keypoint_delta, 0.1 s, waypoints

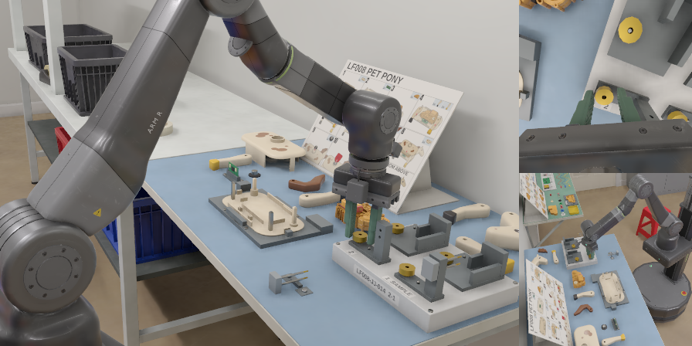R 201 484 979, 0 100 0, 81 0 -58, 34. Base. Camera 545, 1 36 93, 100 -3 0

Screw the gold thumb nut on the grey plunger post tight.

R500499499490501476510501526 B500500500
